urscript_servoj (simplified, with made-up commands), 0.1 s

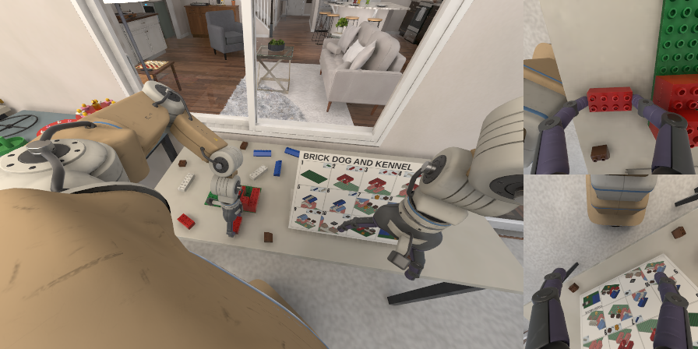R joints 115 -3 -106 95 -71 22 99, 344 -39 243, 0 0 -100, 0 100 0, 126, tips 0 -74 146, 0 74 147. L joints 81 54 -124 122 -55 -27 3, 240 331 22, 1 0 -100, 86 51 1, 60, tips 0 37 146, 0 -39 147. Torso joints 493. Base. Head 42 48. Camera 80 55 640, 49 45 -75, 67 -74 0
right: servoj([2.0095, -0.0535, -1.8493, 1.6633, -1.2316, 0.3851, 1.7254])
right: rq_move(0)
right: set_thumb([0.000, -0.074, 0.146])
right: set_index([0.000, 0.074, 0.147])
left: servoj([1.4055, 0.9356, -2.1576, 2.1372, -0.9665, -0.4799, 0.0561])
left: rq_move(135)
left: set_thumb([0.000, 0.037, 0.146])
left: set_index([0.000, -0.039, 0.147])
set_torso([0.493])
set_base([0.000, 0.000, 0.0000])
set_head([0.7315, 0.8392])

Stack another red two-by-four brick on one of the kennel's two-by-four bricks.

left: servoj([1.4069, 0.9356, -2.1574, 2.1407, -0.9689, -0.4807, 0.0598])
left: rq_move(170)
left: set_thumb([0.000, 0.008, 0.137])
left: set_index([0.000, 0.007, 0.129])
set_base([0.000, 0.000, 0.0005])
set_head([0.7290, 0.8394])
